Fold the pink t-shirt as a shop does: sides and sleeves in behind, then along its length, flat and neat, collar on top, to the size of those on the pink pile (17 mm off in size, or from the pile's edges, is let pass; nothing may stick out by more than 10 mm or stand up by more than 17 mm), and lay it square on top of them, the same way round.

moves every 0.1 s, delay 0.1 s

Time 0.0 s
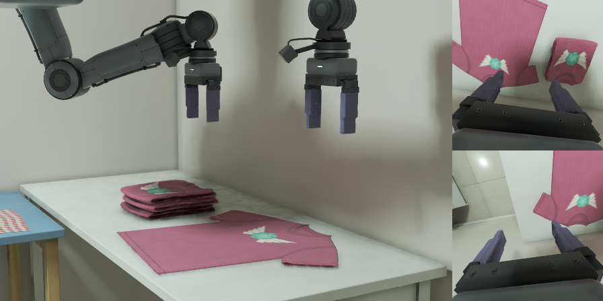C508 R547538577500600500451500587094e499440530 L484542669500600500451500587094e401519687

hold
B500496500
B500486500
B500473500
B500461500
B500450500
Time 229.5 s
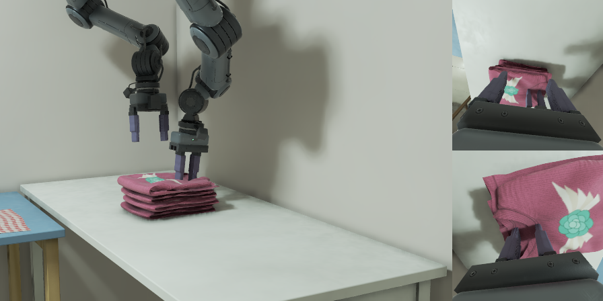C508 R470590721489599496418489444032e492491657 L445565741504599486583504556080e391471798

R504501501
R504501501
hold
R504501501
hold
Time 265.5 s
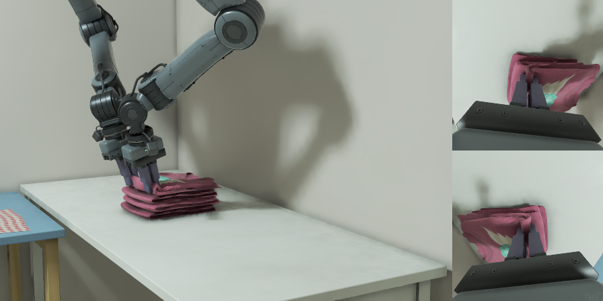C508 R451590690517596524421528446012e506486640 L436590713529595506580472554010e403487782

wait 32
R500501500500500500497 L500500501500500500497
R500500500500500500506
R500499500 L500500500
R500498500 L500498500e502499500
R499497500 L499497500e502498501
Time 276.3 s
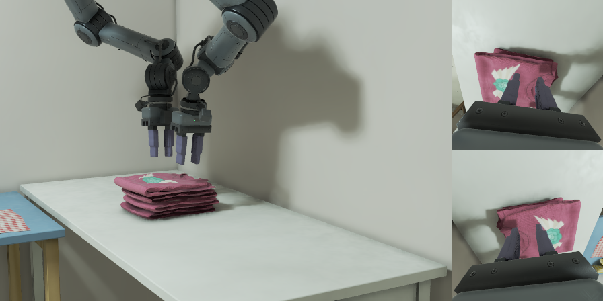C508 R473574701489599505418494444034e511482634 L453574730501599488582506557034e400484785

R511505506498500502500 L510505509499500503500
R511505506498500502500 L509505508499500502500
R509506506 L507506507499500502500
R507506505499500501500 L507506507
R506506504498500501500 L506506505500500502500
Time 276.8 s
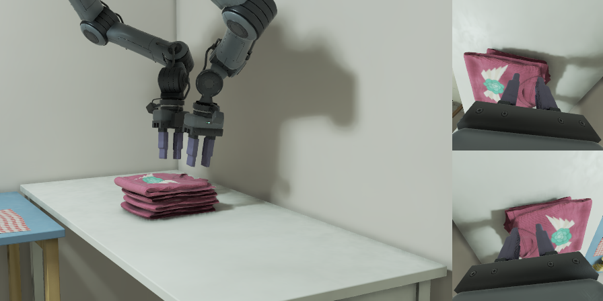C508 R480577705485599501418489444034e511481639 L459577735496599485582512556034e404484784

R505505503 L504505504
R503503502499500501500 L502503502
L500501500499500500500
hold
hold
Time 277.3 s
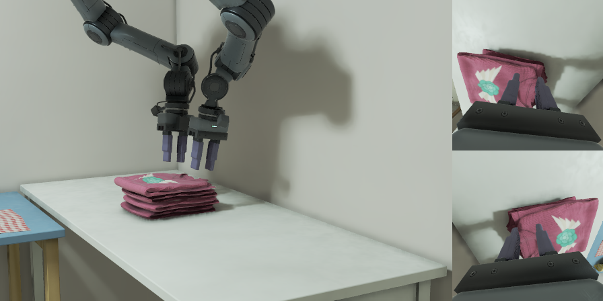C508 R482579707484599499418486444034e510481642 L461579737494599485582514556034e407484783

R504501499501500499497 L502501503501500500497
R507502499501500498500 L503502506502500499500
R509504498501500497500 L505503507502500498500
R510505499501500497500 L504504508503501498497
R511505498501500497497 L504505508503501498500e504497501
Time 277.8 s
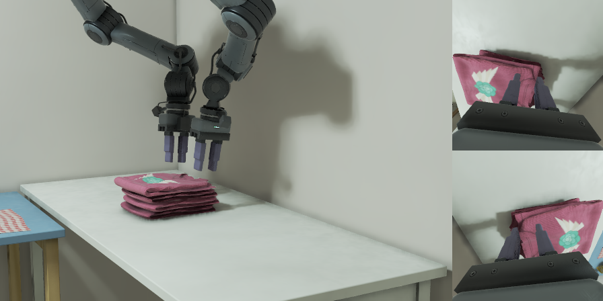C508 R484580706486599500418489444031e510481641 L462580739495599486582512556031e407484783

R511505499501500496500 L505506507503500498497
R509506499501500496497 L505507506503500498500
R506507500501500496500 L503507504503500498497
R504508500501501497497 L502508502503500498500
R502508501501500498500 L501508502503500499497
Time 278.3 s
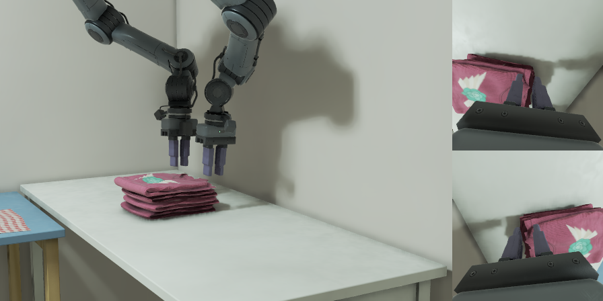C508 R490583706493600502417495444025e511481639 L465583742499600492582505556023e408483783

R501509500500500498497 L501508501502500499500
R501509500 L501508500501501499497
R500508501500500499497 L500509500
R501507501 L501508500501500500497
R501507500500500499497 L500507501
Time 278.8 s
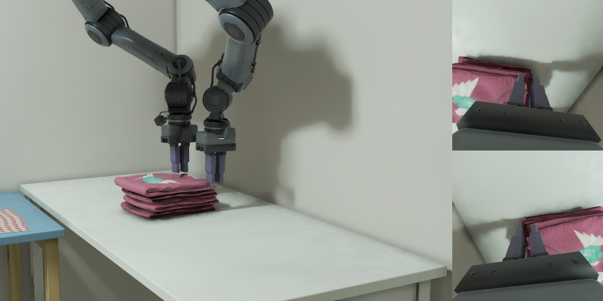C508 R490588706496600502417498444016e509483640 L465588743500600495583502556017e408485781

R500506500 L500506500500500500497
R499504500500500500497 L500504500500500500500
L500501500500500500497
R500500500500500500497
L500500500500500500497
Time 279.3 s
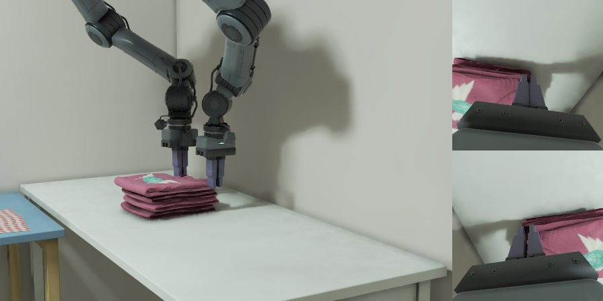C508 R490591706497600502417499444010e508484641 L465590743500600496583502556005e409485780

R500500500500500500497
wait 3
L500501500
hold
R500501500 L500502500
hold
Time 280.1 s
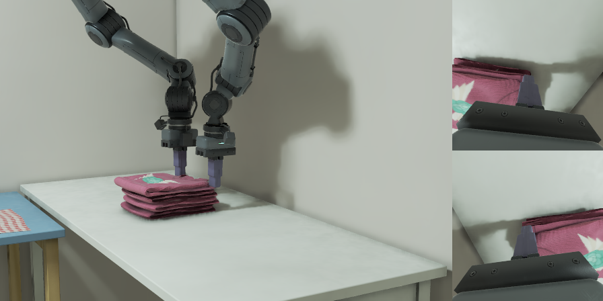C508 R490591706497600502417499444000e508484641 L465590743500600496583502556000e409485780

hold
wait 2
R500501500
hold
L501501499
R499500501
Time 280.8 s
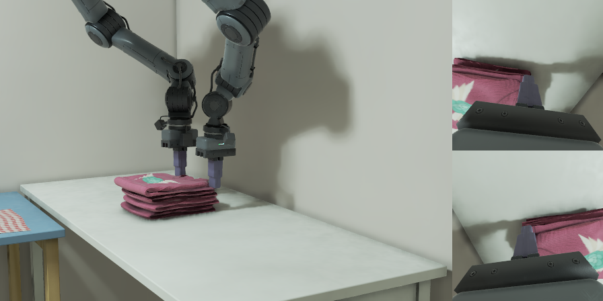C508 R490591706497600502417499444000e508484641 L465591743500600496583502556000e409486780

R499501501 L501501498
R499501501
L502502497
R499501501
R499501501 L501501497
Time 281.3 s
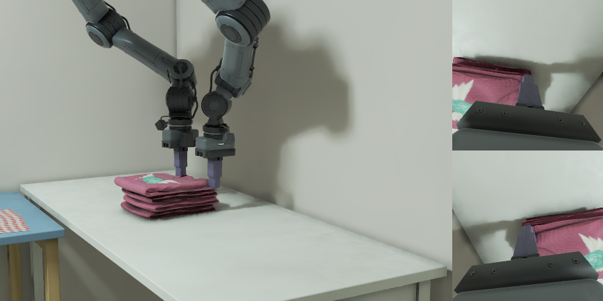C508 R490591707497600502417499444000e507484642 L466591743500600496583502556000e409486780

R499501501 L501501497
L501501497
R499501501 L501501498
L501501498
R499500501 L501501498
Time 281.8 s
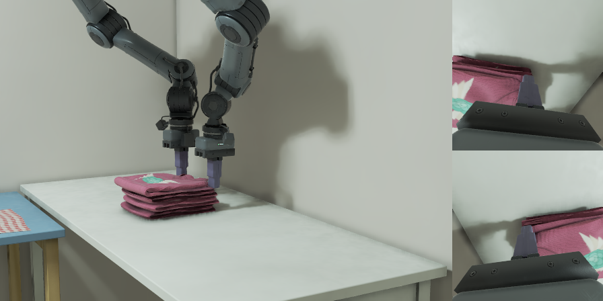C508 R490591707497600502417499444000e507484642 L466591742500600496583502556000e410486779

R499500501 L501502498
R499501501
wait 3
R499501500
R499501501
hold
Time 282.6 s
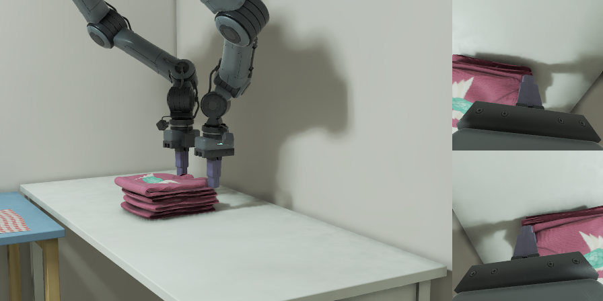C508 R489591708497600502417499444000e507484643 L467591741500600496583502556000e410486779

R499501501
R499501501 L500501498
R499501501
R499501501
hold
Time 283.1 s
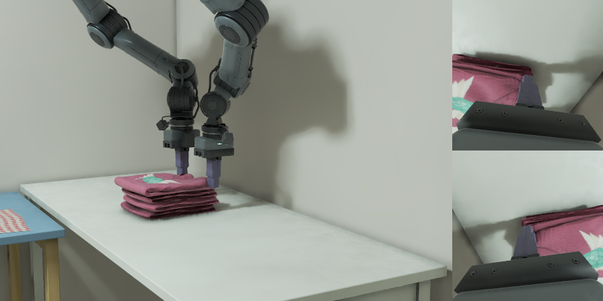C508 R489591708497600502417499444000e507484643 L467591741500600496583502556000e410486779

hold
hold
R500499500 L500500500
R500496501 L501498500
R501494501 L501495500
R502493501 L501493501
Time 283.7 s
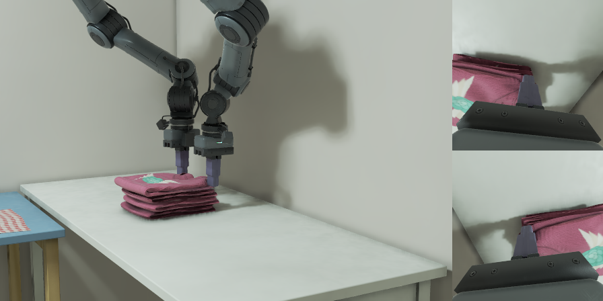C508 R489590708497600502417499444000e507484643 L467590741500600496583502556000e410486779

R501492500 L501493501
R500492500 L501493501
R501495500
L500498500
hold
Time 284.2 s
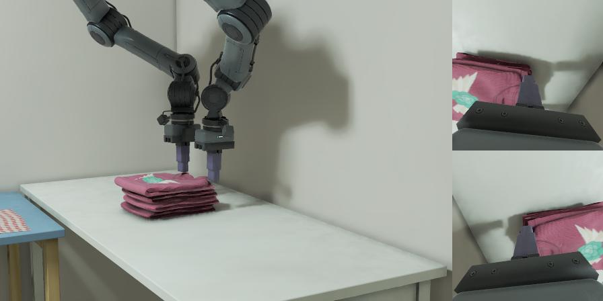C508 R489587709497600502417499444000e508483642 L467587741500600496583502556000e410485780

hold
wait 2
R499495500499500501536 L500496499499500500536
R498491500499500502500 L500492499498499501500
R497490501499500503500 L499490499498499502500
R496491500498500504500 L498491497497500503500
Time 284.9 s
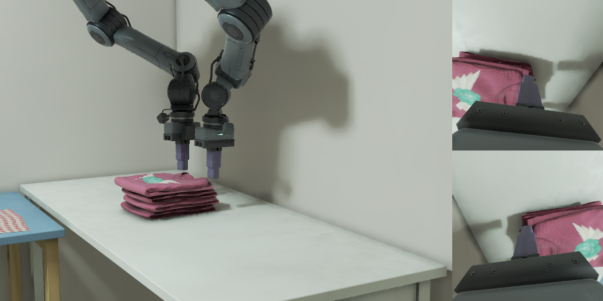C508 R489585709495600502417497444000e509483643 L467585741499600495583503556000e410484781

R494494500498500504500 L497494495497500503500
R493497500498500504500 L496497495498500503500
R492500499498500504500 L495499494498500503500
R492501498498500503500 L495501495498500502500
R492501498499500502500 L494502495498500502500
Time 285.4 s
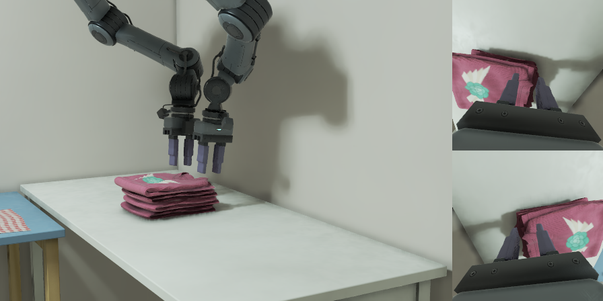C508 R486582708488599498418489444036e508482644 L465582739494599490582510556036e411484780

R493501498499500501500 L494502496499500502500
R497501498499500501500
hold
L500500500
R500500500
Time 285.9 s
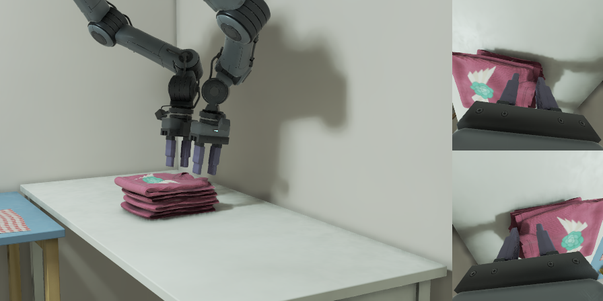C508 R483582708486599496418486445036e508483645 L463583737492599488582513556036e411485780

hold
R500502500 L500502500
R500504500501500499500 L500504500
R500506500 L500505500500500499500
R501506500501499498500 L500506500
R501507501501499498500 L500506501501500499500
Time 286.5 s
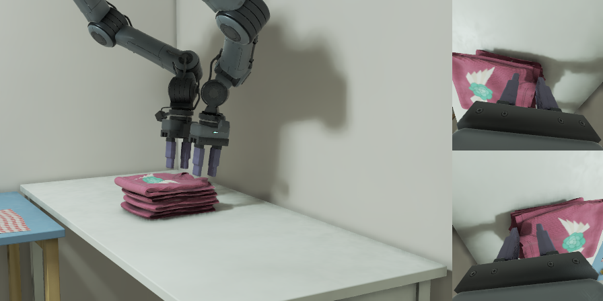C508 R483584708486599497418487445036e507483645 L463584737492599488582513556036e411485779

R500507500501500499500 L500507500
R500507499 L500507500
R500507499 L500506500500500499500
R500507501 L500505500
R499506501 L499505500
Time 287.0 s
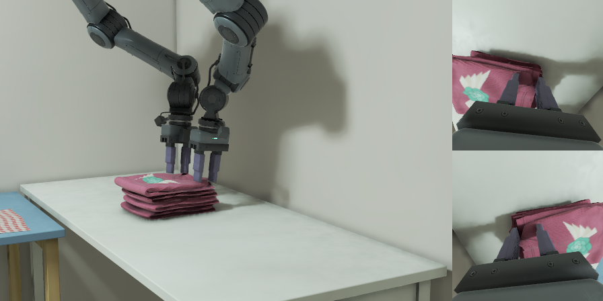C508 R484588708488599498418489444036e506485644 L464588737494599489582511556036e410486778

R500504500 L500504500
R500503500 L501503500
R500502500 L500502500
hold
hold
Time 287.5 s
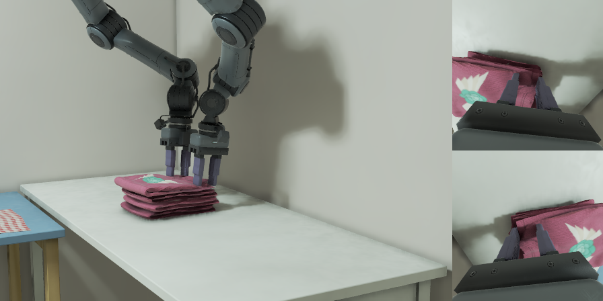C508 R483590708488599498418489444036e505485645 L463589737494599489582511556036e410487778

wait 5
R499501499500500500497 L499501499500500500497
R498501498 L498501498
R497501498 L497501498
R496500498500500500496 L496501498500500500496
R496500498 L496501497
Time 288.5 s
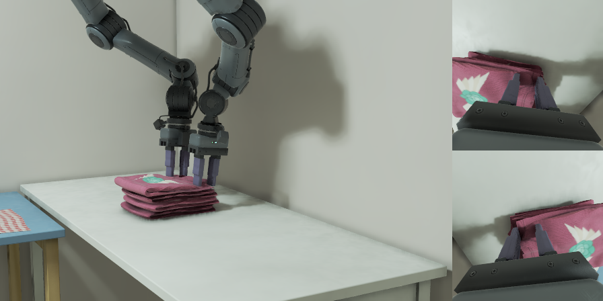C508 R483590707488599498418489444033e505486645 L463590737494599489582511556033e409487778

R496501497500500500497 L496501497500500501497
R497501497 L496500497
R497500498500500500497 L497500498500500500497
R496500498 L497501498
R497501497500500500497 L497501498500500500497
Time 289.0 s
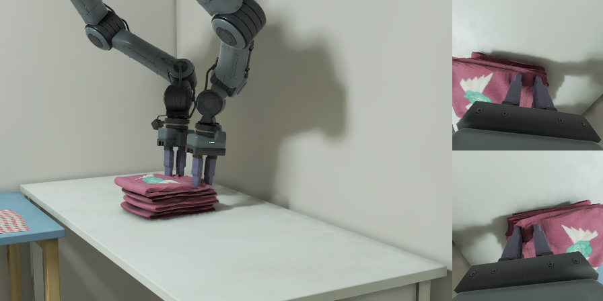C508 R481590706488599499418490444026e505486643 L461590736494599490582511556026e409487778

R498501498
R499500499500500500497 L499500499500500500497
hold
R500501500500500500497 L499501500500500500497
R500501500
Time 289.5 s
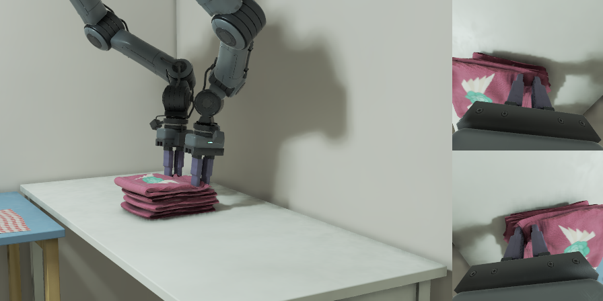C508 R481590706488599499418490444020e505486643 L461590735494599490582511556020e408487778

R500500500500500500497 L500501500500501500497
hold
R500501500500500500497 L500500499500500500497
hold
R499501500500500500497 L499501500500500500497
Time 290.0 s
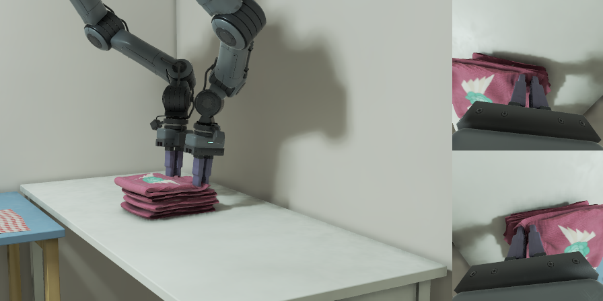C508 R481590706488599499418490444012e505486643 L461590735494599490583511556013e408487778

hold
L499500500500500500497
hold
hold
L500501500
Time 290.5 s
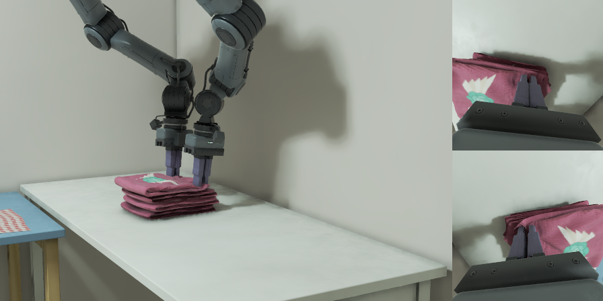C508 R481590706488599499418489444009e505486643 L460590735494599490582510556006e408487778

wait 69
R502500501501500498525
R503500502501500497500
R504500502501500497500
R505500503502500497500
R504500502
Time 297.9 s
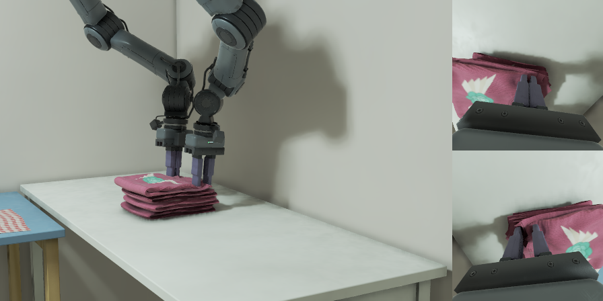C508 R482590707491600500418493444030e505486643 L460590735494599490582510556006e408487778

R503499502501500498500
R502499503501500498500
R501500501
hold
hold
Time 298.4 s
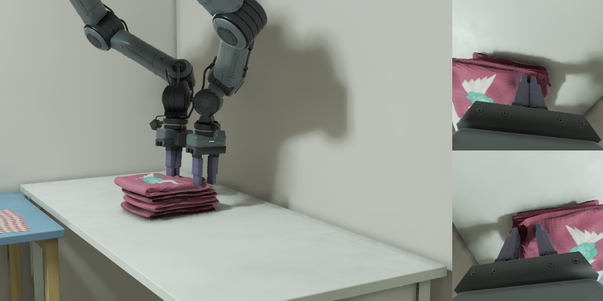C508 R483589708494600502417497444034e506486642 L460590735494599490582511556006e408487778

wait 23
R500501500 L500501500500500500497
hold
R501501500 L501500500
R501501501 L501499501500500500507
R502501501 L502499502500500500497
R502500502 L502499502
R503500502 L502499501
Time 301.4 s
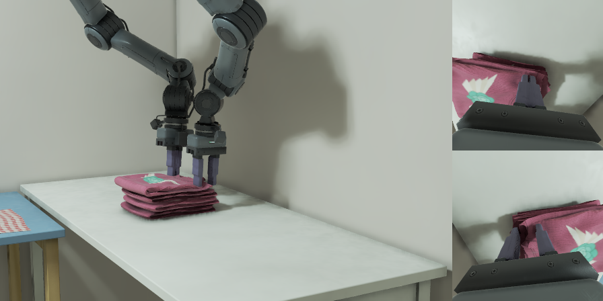C508 R484590708494600502417496444034e506486642 L461589736494599489582511556004e408487778

L502499501
R502501501 L502500501
L502500501
R503500501 L502499501500500500507
R503500501 L502499501
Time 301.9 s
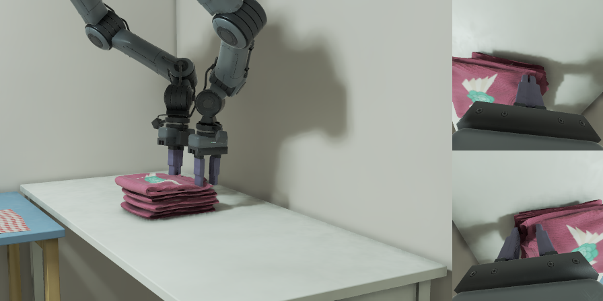C508 R484590708494600502417496444034e506486643 L462589736494599489582511556003e409487778

L502500501
R502500501 L502500501
R502500501 L502499501
R502500501 L502499502
R502501501 L502499501
